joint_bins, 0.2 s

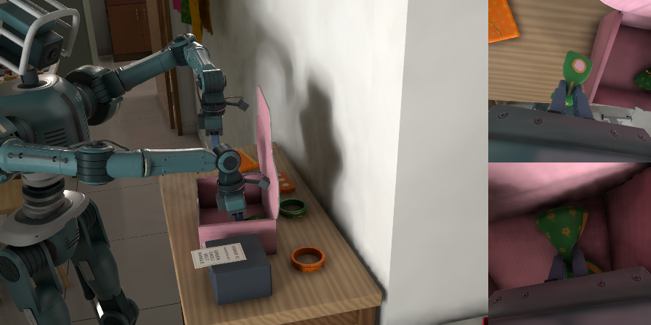R joints 90 -2 -102 41 -83 75 -166, 619 -5 28, 12 6 -99, 47 -88 1, 10. L joints 115 40 -109 97 -70 86 -103, 466 187 148, -4 0 -100, 40 -91 -2, 13. Torso joints 494. Base. Camera 1131 -1145 801, -36 83 -42, 93 38 -5

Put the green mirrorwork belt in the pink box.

128 128 128 128 128 128 128 13 128 128 128 128 128 128 128 27 128 128 128 128
